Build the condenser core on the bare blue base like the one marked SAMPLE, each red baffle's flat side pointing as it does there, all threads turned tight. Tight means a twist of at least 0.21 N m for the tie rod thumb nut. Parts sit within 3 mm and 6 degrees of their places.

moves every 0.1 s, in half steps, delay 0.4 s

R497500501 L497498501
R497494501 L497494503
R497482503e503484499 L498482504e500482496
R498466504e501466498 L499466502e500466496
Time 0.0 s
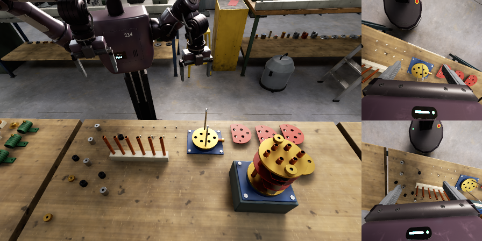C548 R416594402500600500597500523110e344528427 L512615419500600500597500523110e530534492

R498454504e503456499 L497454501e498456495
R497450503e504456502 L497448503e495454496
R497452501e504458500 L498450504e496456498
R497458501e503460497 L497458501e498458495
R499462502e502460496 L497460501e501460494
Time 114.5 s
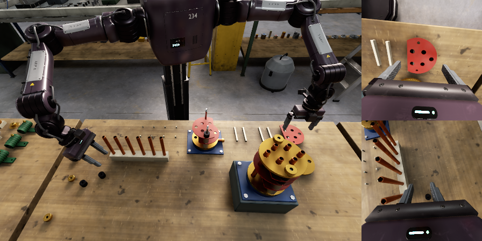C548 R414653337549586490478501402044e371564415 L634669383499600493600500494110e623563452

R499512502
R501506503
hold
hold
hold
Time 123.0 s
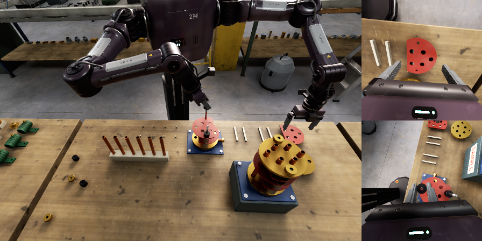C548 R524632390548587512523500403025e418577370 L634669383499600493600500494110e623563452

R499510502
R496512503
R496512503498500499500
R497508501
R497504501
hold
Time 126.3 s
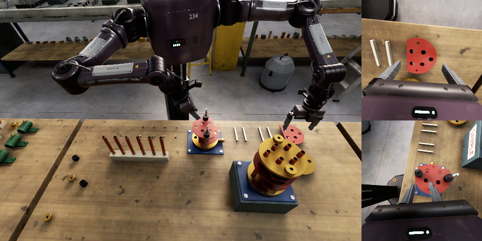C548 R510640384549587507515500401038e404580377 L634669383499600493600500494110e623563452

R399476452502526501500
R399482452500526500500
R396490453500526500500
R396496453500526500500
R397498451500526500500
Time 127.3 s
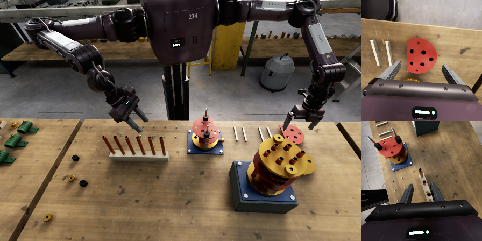C548 R455627358547587484466500406044e370561420 L634669383499600493600500494110e623563452

R401528453500528500500
R403540456500528500500
R408552459499528502500
R415560460497528501500
R422570464498528499500
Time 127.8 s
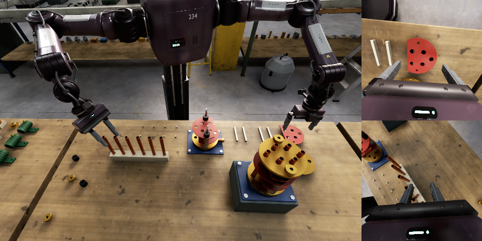C548 R427630344542587472444500417044e368557431 L634669383499600493600500494110e623563452

R424576468500528500500
R429580468499526502500
R432580469499526502500
R441572474499522502500
R455562479497518501500
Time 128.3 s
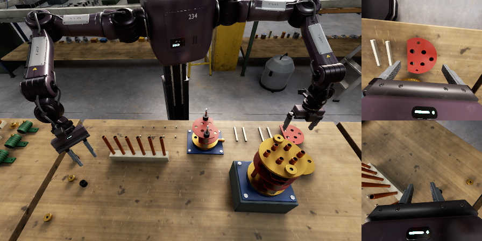C548 R403647333533587462424501435044e368557429 L634669383499600493600500494110e623563452

R474544489
R494526499500504500500
R501512503
hold
R501500503
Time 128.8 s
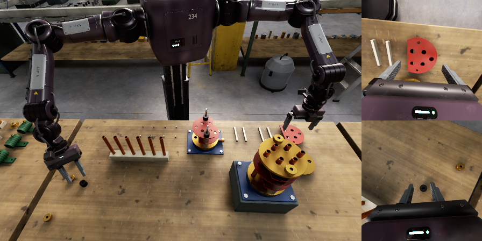C548 R387667325524587456413500451044e370563419 L634669383500600493600500494110e623563452

hold
hold
hold
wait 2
R505498503
hold
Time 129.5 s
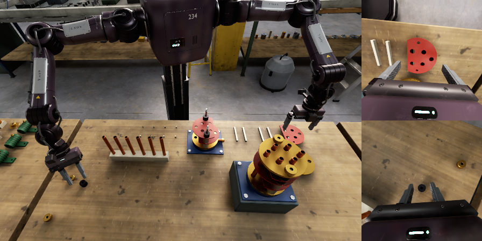C548 R386670325524587456412500452044e371564417 L634669383499600493600500494110e623563452

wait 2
L501506503
L501514503
L501528503
L501538503
L501540503
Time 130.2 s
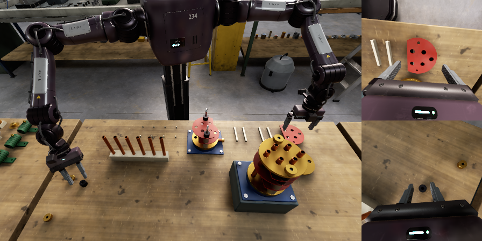C548 R387670325524587456412500452044e371564417 L634669383499600493600500494110e623563452

L501536503
L501528503
L498518504
hold
hold
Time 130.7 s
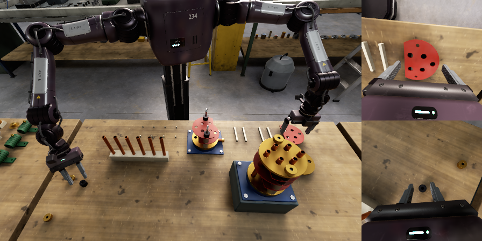C548 R387670325524587456412500452044e371564417 L634678383499600493600500494110e622566449

L501498503498500499480
hold
hold
hold
hold
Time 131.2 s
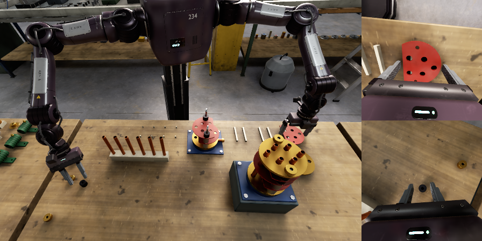C548 R387670325524587456412500452044e371564417 L634681383500600493600500494110e622568448

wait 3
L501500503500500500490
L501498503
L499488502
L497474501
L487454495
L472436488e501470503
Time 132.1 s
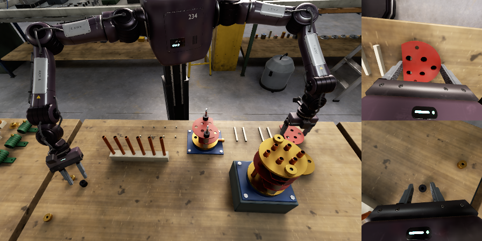C548 R387670325524587456412500452044e371564417 L634681383500600492600500494097e622568448

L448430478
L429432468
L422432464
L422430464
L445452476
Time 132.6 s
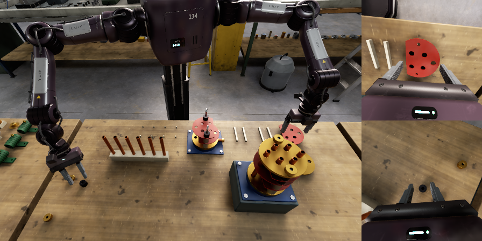C548 R387669325524587456412500452044e371564417 L631672382500600492600500494098e623564451

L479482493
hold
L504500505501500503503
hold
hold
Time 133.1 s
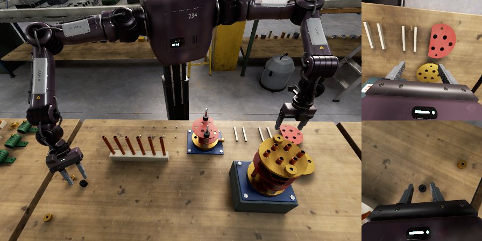C548 R387670325524587456412500452044e371564417 L612655372500600493600499494087e621558446

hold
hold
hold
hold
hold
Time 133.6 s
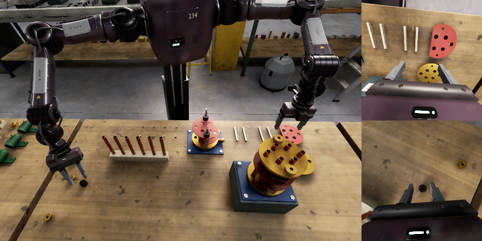C548 R387670325524587456412500452044e371564417 L612655372499600493600500494087e621558446

hold
L508502506500500500520
L519508512
L533516519
L548524525
L564532533
L570536539
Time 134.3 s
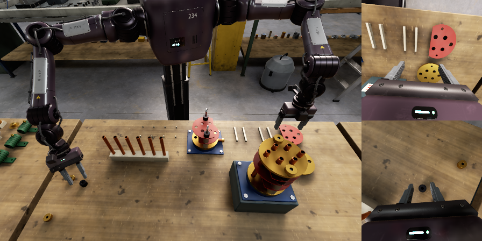C548 R387670325524587456412500452044e371564417 L613655373499600493600500494090e621559446

L559536533
L543534525
L525524513
L509516505
L499508502
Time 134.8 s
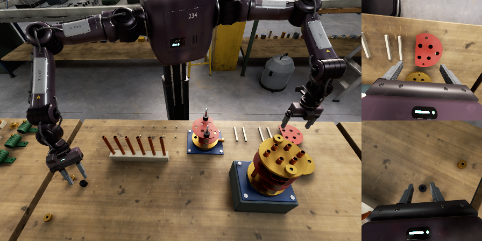C548 R387670325524587456412500452044e371564417 L628663381499600493600501494106e623562452

L498506504
hold
hold
hold
L500506500
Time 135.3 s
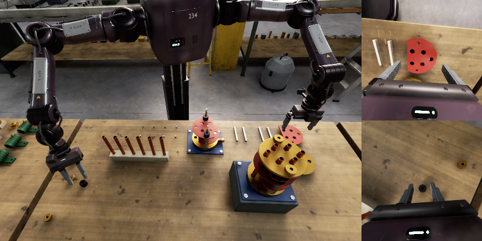C548 R387670325524587456412500452044e371564417 L633669383499600493600500494110e623564453

L500514500
L499528502e494508486
L501538503498500499500e495508479
L501540503e494512481
L501534503
L501526503
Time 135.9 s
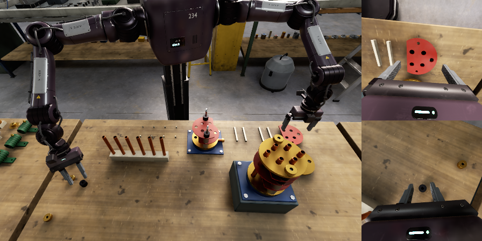C548 R387670325524587456412500452044e371564417 L633671382499600493600500494110e623565452

L499516502
L499508502
hold
hold
L501498503500500500480
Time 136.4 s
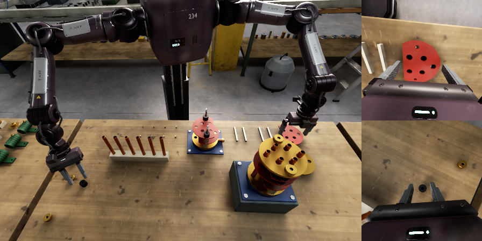C548 R387670325524587456412500452044e371564417 L633680383500600493600500494110e622568448

hold
hold
hold
hold
hold
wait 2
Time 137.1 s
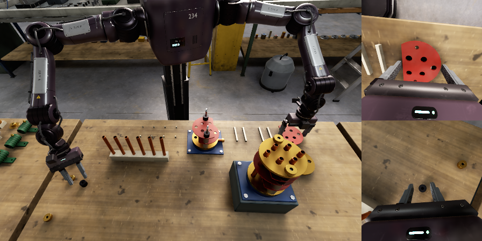C548 R387670325524587456412500452044e371564417 L633681383500600493600500494099e622568448

L499500502500500500490
L499498502
L499488502
L497474501
L488454496
L473438491
L450430479
L431430469
L422430464e491474473
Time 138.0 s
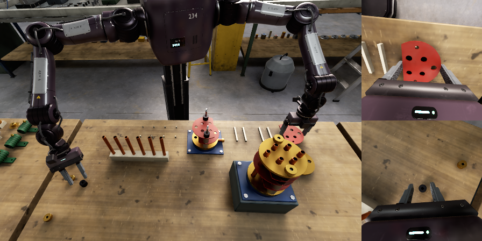C548 R387670325524587456412500452044e371564417 L632679382500600493600500494097e622567449

L422430464e488472467
L422430464e485472463
L422430464
L421430466
L419432469e475468453
